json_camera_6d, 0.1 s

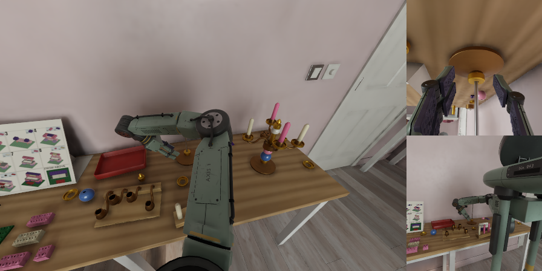R -158 80 699, 57 47 67, -42 -54 73, 56. Base. Camera 562, 0 -80 -59
{"arm": {"position": [-0.158, 0.080, 0.699], "rotation": [-0.705, 0.699, 0.117, -0.417, -0.543, 0.729], "gripper": 0.056}, "base": [0.000, 0.000, 0.000]}

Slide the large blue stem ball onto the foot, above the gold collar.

{"arm": {"position": [-0.196, 0.088, 0.674], "rotation": [-0.787, 0.598, 0.152, -0.286, -0.572, 0.769], "gripper": 0.078}, "base": [0.000, 0.000, 0.000]}
